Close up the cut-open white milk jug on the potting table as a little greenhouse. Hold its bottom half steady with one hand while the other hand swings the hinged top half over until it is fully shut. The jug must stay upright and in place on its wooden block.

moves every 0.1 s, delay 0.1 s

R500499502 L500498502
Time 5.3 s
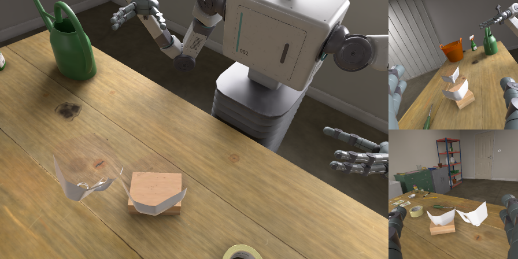C548 R465607452496507400400505504126t500425646i512574647m488574647e502687534 L580605342406507533533539586126t500575645i512426647m488426647e696578394

R500503501e499501508 L500502501
R499511500e498505520 L499511500e496506497
R499519500e497511523 L499520500e493510498
R499522500500500499500e497517515 L498522500e493512499
R498523501e497536454 L499520501500500500500e493512501
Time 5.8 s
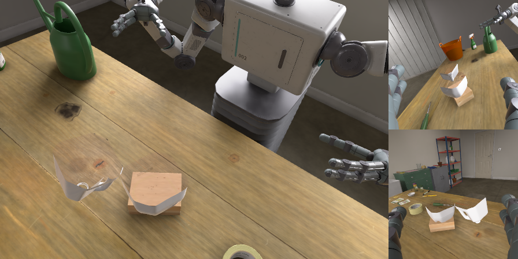C548 R465614452496508400400505504126t500425646i512574647m488574647e502689540 L580612341406507533533539586126t500575645i512426647m488426647e695581393

R498520500500500500500e491541428 L501514503e494510504
R498514497501500499500e491524458 L502507503e496506505
L502498504
L502494505
hold
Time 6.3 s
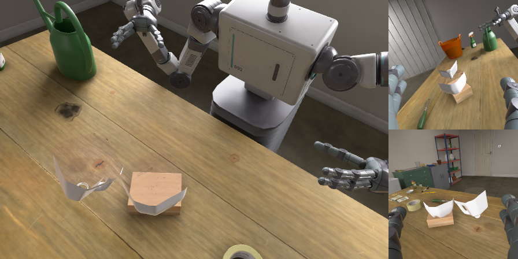C548 R464621451496509400400506505126t500425646i512574647m488574647e499703523 L580617342406507533533539586126t500575645i512426647m488426647e692584395

hold
hold
Lt500501499i500499499m500499499
R500499502 Lt500508496i500492496m500492496
Lt500517489i500482490m500482490
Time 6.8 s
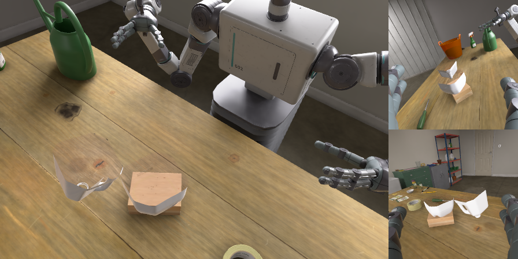C548 R464622451496509400400506504126t500425646i512574647m488574647e500702523 L580617342406507533533539586126t500576645i512426646m488426646e692584395

Lt500523483i500476485m500476485
Lt500520484i500479486m500479486
Li500487490m500487490
Lt500505495
hold
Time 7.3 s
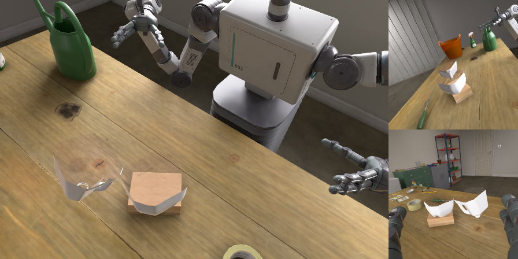C548 R464622451496509400400506504126t500425646i512574647m488574647e500702523 L580617342406507533533539586126t500602626i512398629m488398629e692584395

hold
R497501497502500501500t500502500i500499500m500499500 L497503499500501502500
R494503492504500501500t500506503i500495502m500495502 L493508495501502504500
R491505486508501501500t500502501i500498501m500498501 L487514492503502508500
R488507480512502502500t500506502i500495502m500495502 L483518490503503512500
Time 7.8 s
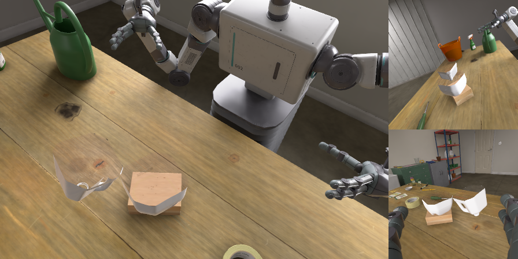C548 R462623447496516401400504505125t500429647i512571648m488571648e494700525 L577621339406500535532540586126t500602626i512398629m488398629e692592388

R487510476514503503500t500509502i500493502m500493502 L481522489504503513500
R486512475515505504500t500511503i500491502m500491502e461479508 L479525488505502513500
R487513474514507506500t500494497i500504498m500504498e465479505 L478524489504502512500
R489515473513508508500e471480504 L476523488503502510500
R491518472511508510500e478484502 L472523487503502506500
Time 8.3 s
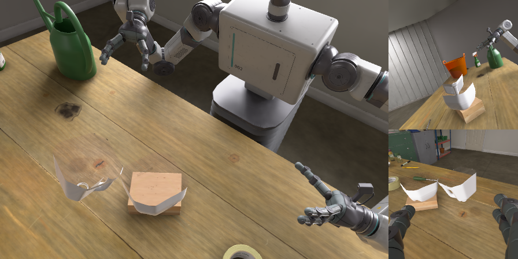C548 R455631433485539409401494514117t500433648i512567649m488567649e477692529 L566633333411478539528540587126t500602626i512398629m488398629e689624376

R491521470509509512500e484488500 L467523488503504503500
R490525468507508513500 L460523488502507498500
R490527468504506514500 L456521489500509494500
R492528471501504515500 L456519491498511490500
R493527473499501515500e511508502 L457517493498511487500
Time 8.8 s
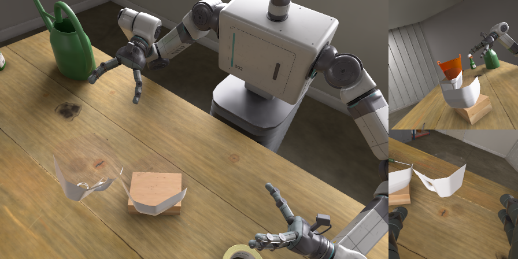C548 R449645416462544419408468525126t500427645i512572647m488572647e470685530 L546646326416478549540537584126t500602626i512398629m488398629e666656366

R493525475498499513500 L460513495498510485500
R494524477497497512500 L462513498497510484500
R494522479497496511500 L463511501497510485500
R493521481496495510500 L464511504497509485500
R492520481496493510500 L465511507497508484500
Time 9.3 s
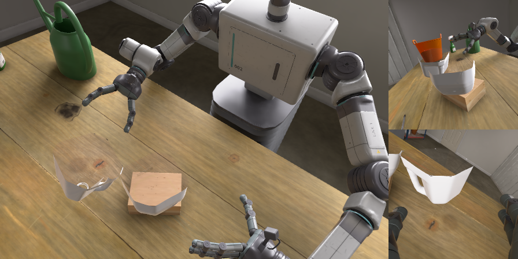C548 R445658402456531416417449524126t500427645i512572647m488572647e474688532 L524655324425502566565525572126t500602626i512398629m488398629e636654355

R492519480496492509500 L464512511497509484500
R492518479495491508500 L464513516497508484500
R492516478494490508500 L465513520496507485500
R492511481495492507500 L470511520497506488500
R493508485496494505500 L476509519498505491500
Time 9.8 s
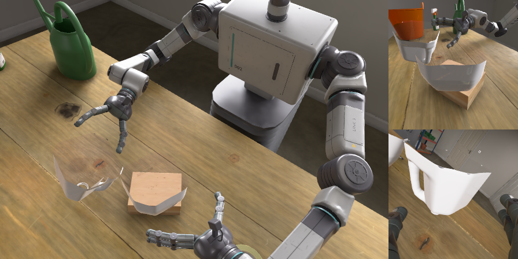C548 R440669390467517407424437516126t500427645i512572647m488572647e471685535 L505663331441525576580507560126t500602626i512398629m488398629e610647353

R495505490497496503500 L486506514498503494500
R497502495498498502500 L492502509498502497500
R500499499499499501500 L498500504
L501499503500500500500
hold
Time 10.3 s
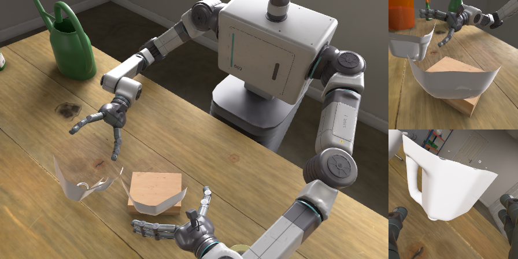C548 R438671386471512405426435515126t500427645i512572647m488572647e466681534 L498666336447532578583502556126t500602626i512398629m488398629e600644354

hold
L501498501
hold
R502497500
hold
R502497501
hold
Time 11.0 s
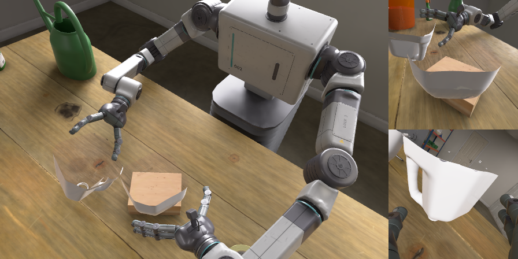C548 R438671386471512405426435515126t500427645i512572647m488572647e466681534 L498666336446532578583502556126t500602626i512398629m488398629e600644354

hold
hold
R500498498t500499501i500502500m500502500 L499501503t500495505i500506504m500506504
R499497496499499501500 L496503505500501500500
R499498494498499502500t500499500 L493505510500502499500t500495504i500506503m500506503
R498499492497499503500 L491504514500502499500i500501501m500501501
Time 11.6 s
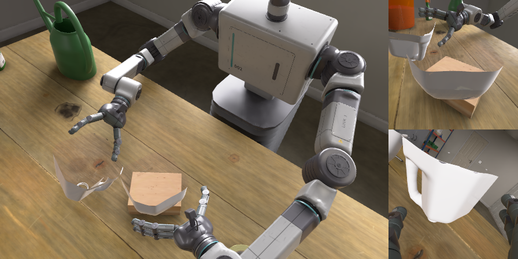C548 R438670385471511405426435515126t500425646i512574647m488574647e466681533 L497667337447532579583502555126t500599629i512402632m488402632e598645355

R498499492497498504500 L491504517501502500500t500492506i500506504m500506504
R498499492498498504500 L492505517501502500500t500499501i500502501m500502501
R498499493498499503500 L494504515t500495504i500506504m500506504
R499499495498499502500 L495503512500501500500t500502499i500499499m500499499
R500499497 L498501509
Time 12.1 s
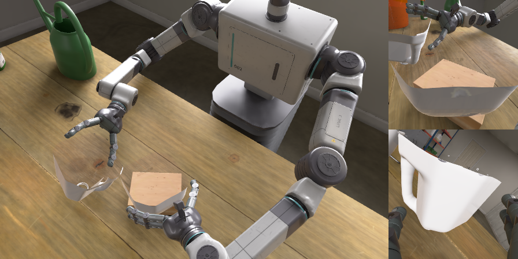C548 R436670380473505404430431516126t500425645i512574647m488574647e463679529 L492671345450531581585500552126t500592634i512409636m488409636e595647357

R500498499499500501500 L499500506
R501498500 L501499502500500500500
hold
hold
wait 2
L502498502
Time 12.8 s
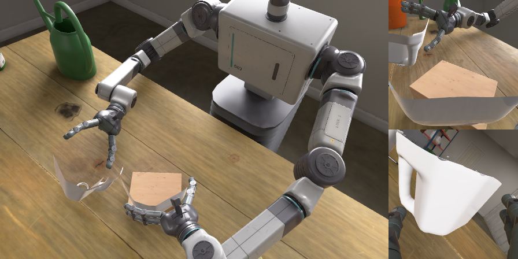C548 R436671379473503404430430517126t500425645i512574647m488574647e463680529 L491672347451531581586500552126t500595632i512406634m488406634e595647357

L503497502
L503497502
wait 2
Lt500498501
Lt500493505i500506504m500506504
Lt500488509i500512508m500512508
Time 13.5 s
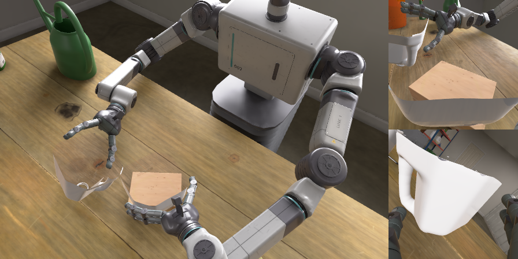C548 R436671379473503404430430517126t500425645i512574647m488574647e463680529 L491671347451531581586500552126t500594633i512406634m488406634e596647357

Lt500489508
Lt500490506i500511507m500511507
Lt500499501i500502501m500501501
Lt500497501i500504502m500501500
Lt500495502i500505502m500502501
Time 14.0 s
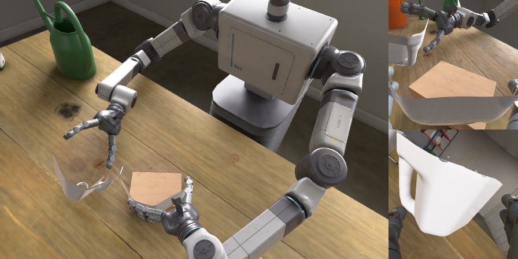C548 R436671379473503404430430517126t500425645i512574647m488574647e463680529 L491671347451531581586500552126t500583641i512415640m488418642e596647357

Lt500492504i500508504m500506503
hold
Lt500494503
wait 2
R500498498
R498497496499500502500
R498497495498499504500
R498496494498498505500
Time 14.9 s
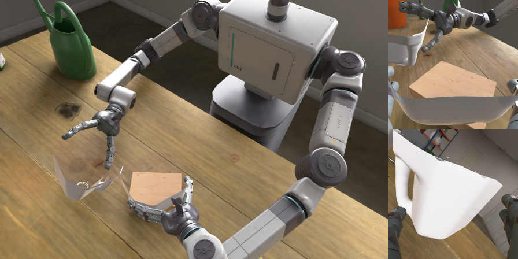C548 R435670378474502404432429517126t500425645i512574647m488574647e462679528 L491671347451531581586500552126t500583641i512416641m488419642e596647357

R497492495498497508500
R497487496499495512500
R497484498501495515500
R496480501502495517500
R498478501502495518500
